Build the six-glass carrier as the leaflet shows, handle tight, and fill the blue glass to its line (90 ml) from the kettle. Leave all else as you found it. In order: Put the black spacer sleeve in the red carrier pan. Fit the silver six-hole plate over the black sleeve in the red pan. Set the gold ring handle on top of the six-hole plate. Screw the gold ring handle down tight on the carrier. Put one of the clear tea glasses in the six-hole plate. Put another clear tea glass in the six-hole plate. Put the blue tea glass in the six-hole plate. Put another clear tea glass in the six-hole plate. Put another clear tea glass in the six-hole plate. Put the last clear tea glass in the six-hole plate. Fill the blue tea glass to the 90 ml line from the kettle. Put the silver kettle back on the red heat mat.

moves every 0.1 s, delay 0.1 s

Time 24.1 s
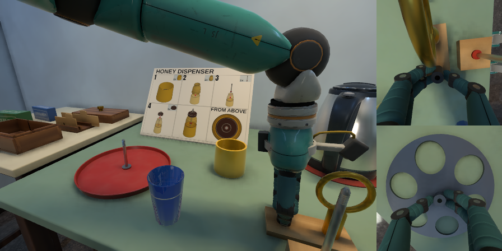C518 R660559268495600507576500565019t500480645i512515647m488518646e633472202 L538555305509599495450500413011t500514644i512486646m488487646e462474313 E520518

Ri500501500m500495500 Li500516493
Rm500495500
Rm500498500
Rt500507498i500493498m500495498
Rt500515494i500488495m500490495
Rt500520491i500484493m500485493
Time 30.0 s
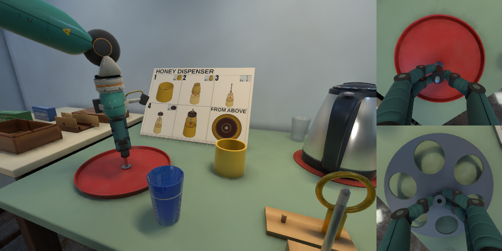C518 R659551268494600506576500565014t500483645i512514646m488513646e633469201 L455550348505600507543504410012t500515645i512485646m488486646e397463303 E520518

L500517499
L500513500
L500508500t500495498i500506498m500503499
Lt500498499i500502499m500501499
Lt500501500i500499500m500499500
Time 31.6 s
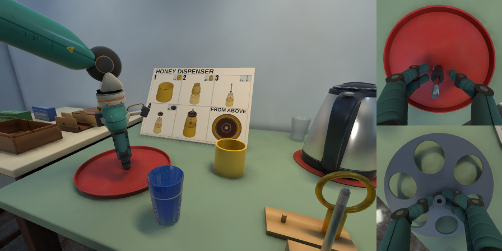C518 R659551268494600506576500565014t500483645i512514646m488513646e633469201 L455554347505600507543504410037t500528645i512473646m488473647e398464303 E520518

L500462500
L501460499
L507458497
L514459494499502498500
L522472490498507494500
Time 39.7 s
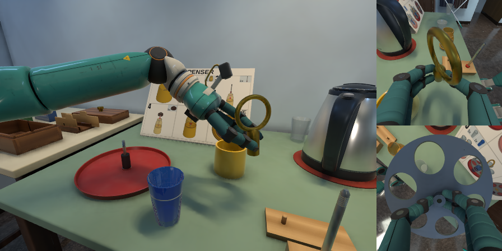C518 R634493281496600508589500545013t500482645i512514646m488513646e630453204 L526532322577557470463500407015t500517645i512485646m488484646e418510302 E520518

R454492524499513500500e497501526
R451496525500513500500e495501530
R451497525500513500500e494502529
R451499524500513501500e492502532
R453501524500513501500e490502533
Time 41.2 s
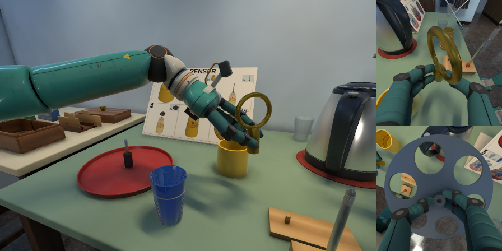C518 R593490302499600509600500509013t500482645i512514646m488513646e623452230 L526531322576557470463500407015t500517645i512485646m488484646e419510303 E520518

B499515552
B499519562
B499521567
B499521569
B498519567
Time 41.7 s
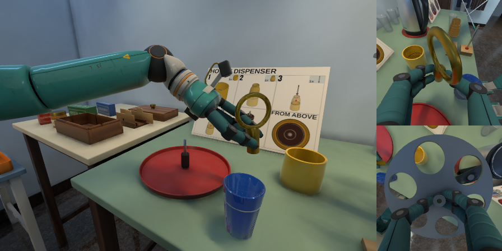C518 R593490302499600508600500510013t500482645i512514646m488513646e625452227 L526531322576557470463500407015t500517645i512485646m488484646e422510304 E520518

B498517559
B499514549
B500511536
B500506520
hold
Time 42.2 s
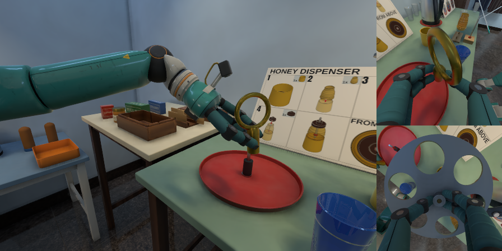C518 R593490302500600508600500509013t500482645i512514646m488513646e624452230 L527531322576557470463500407015t500517645i512485646m488484646e420510302 E520518

hold
hold
hold
hold
hold
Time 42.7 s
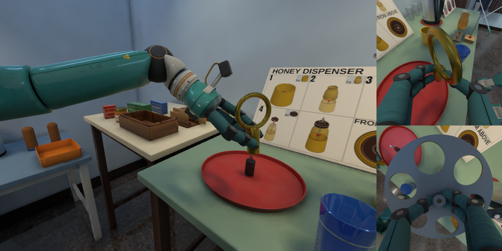C518 R593490302499600508600500510013t500482645i512514646m488513646e623452231 L527531322576557470463500407015t500517645i512485646m488484646e419510302 E520518

hold
R489508507 L490493493500498500500
R477517515500501500500 L478487485500496500500t500483493i500512496m500515494
R470521519 L470483480500495500500t500481492i500513495m500516493
R469520520500502500500 L467480477500495500500
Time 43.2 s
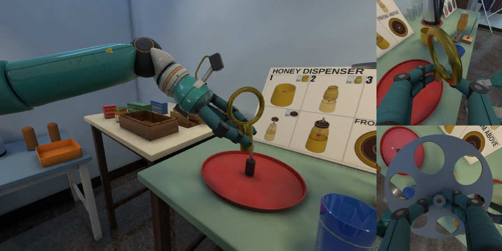C518 R585496307499600508600500509013t500482645i512514646m488512646e620455238 L519526316578557474468500405014t500516645i512485646m488484646e408508299 E520518

R470521520 L466479476500495500500i500513495
R470522520501501500500 L466480476499495500500
R470522520501501500500 L471482479499496500500
R470522520500502500500 L477486484500497499500
R470522520 L487492491500498499500
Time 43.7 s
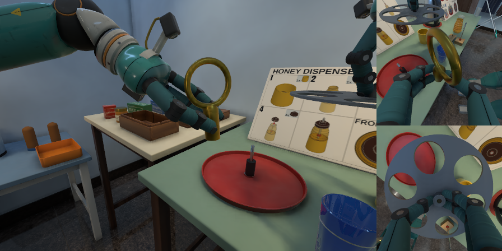C518 R570507317500600508600500506013t500482645i512513646m488512646e612460249 L504517305580557481476500403014t500516645i512485646m488484646e391501292 E520518

R470522520501501500500
R470522520501501500500
R470522520500501500500
R470521520500501500500
R469521520501502500500
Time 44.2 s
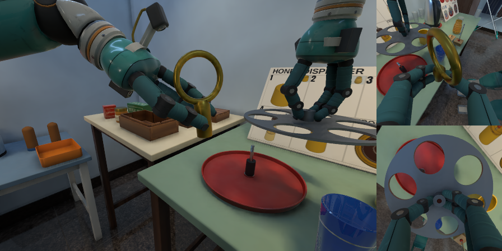C518 R554520328500600508600500504013t500482645i512513646m488512646e599467262 L502516304580557481477500403014t500516645i512485646m488484646e387499289 E520518

R470522520
R470522519500501500500
R472520518
R475517516501501500500
R485510510
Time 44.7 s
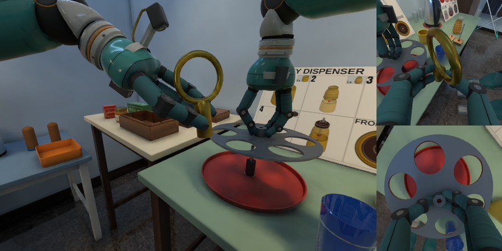C518 R538532338500600508600500502013t500482645i512513646m488513646e581473271 L502516304580557481477500403014t500516645i512485646m488484646e387499289 E520518

R495502503
hold
hold
E498501
E482508
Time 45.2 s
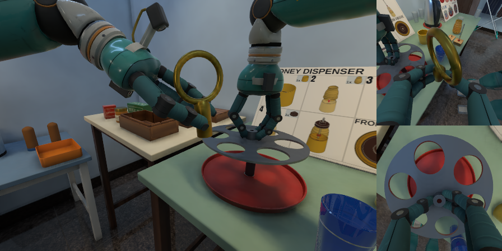C518 R535534340500600509600500501013t500482645i512513646m488512646e577474273 L502516304580557481477500403014t500516645i512485646m488484646e387499289 E520518

E454519
E428530
E419533
E433527
hold
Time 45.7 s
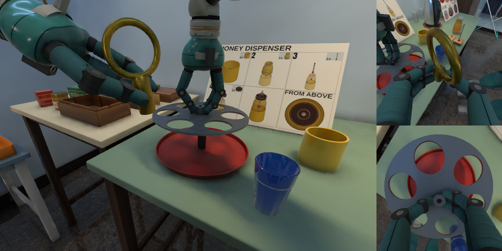C525 R500531346498600508595500530013t500482645i512513646m488512646e559471293 L479513301582557505506500400014t500516645i512485646m488484646e373496254 E503525

hold
hold
hold
Ri500485493m500486494
hold
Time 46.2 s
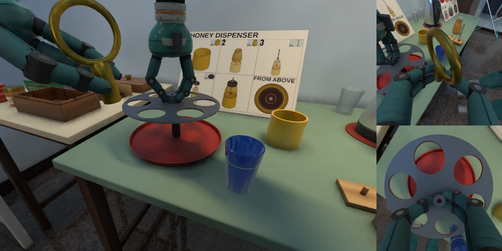C527 R489530345497600508592500539013t500482645i512513646m488512646e553470299 L471512299581557513516500401014t500516645i512485646m488484646e371495242 E498527

hold
R502501501500500499500
R504504502501500498500
R503505502
R501504501
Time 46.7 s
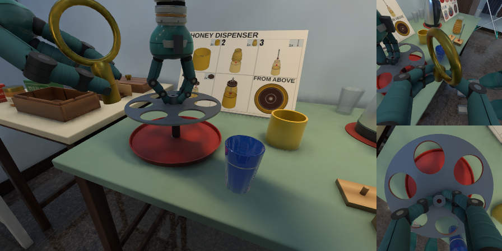C527 R490531346498600509592498539013t500482645i512513646m488512646e552470299 L471512299581557513516500401014t500516645i512485646m488484646e371495242 E498527

R500504500
R500504500
R500505500
R500505500
R501505499
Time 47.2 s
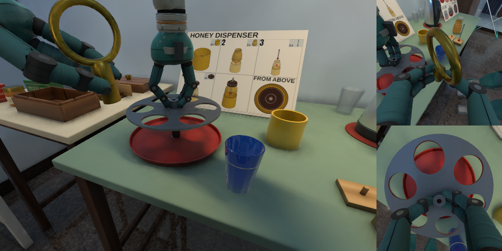C527 R490534346499600509592498539013t500482645i512513646m488513646e552472299 L471512299581557513516500401014t500516645i512485646m488484646e371495242 E498527

R500505499
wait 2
R500499500
hold
R500500500
R500506500
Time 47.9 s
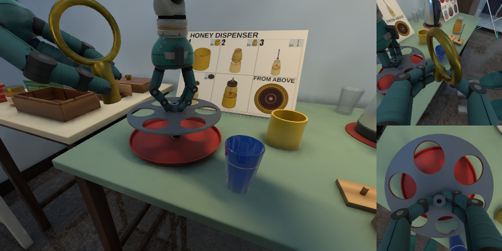C527 R490536346499600509592498539013t500482645i512513646m488512646e552473299 L471512299581557513516500401014t500516645i512485646m488484646e371495242 E498527

R500512500
R500514500
R500513499
R500510499
R499507500t500513495i500489495m500490496
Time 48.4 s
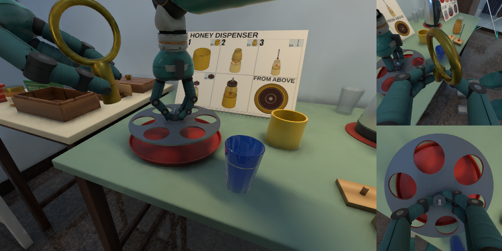C527 R490542346499600509592498539013t500482645i512513646m488512646e552477298 L471512299581557513516500401014t500516645i512485646m488484646e370495242 E498527

Rt500505499i500496499m500496499
Rt500499500i500501500m500501500
Rt500498500i500502500m500502500
Rt500497500i500503500m500503500
Rt500496500i500503500m500504500
Rt500490500i500512500m500512500 L500499500
Rt500489500i500510500m500514500
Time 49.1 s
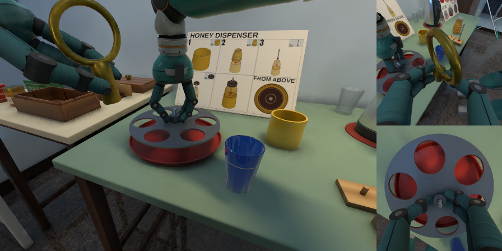C527 R490543346498600509592498539022t500478645i512518647m488517646e551477298 L471512299581557513516500401014t500516645i512485646m488484646e371495242 E498527

Rt500490500m500514500
Rt500493500m500510500
Rt500499501m500504501
Rt500505499i500496499m500496500
Rt500513498i500491498m500489499
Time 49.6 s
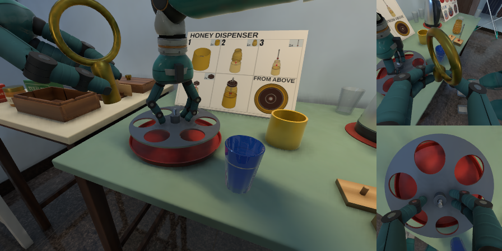C527 R490543346498600509592498539045t500467645i512527647m488532646e551477298 L471512299581557513516500401014t500516645i512485646m488484646e371495242 E498527

Rt500520494i500486496m500483496
Rt500517495m500485497
R500498500t500493502i500507501m500504501 Lt500482492i500512496
R501488500t500487504i500511503m500510503 Lt500484493i500510497m500514494
R502477500t500485504i500512503m500511503 L501500502t500485494m500513495
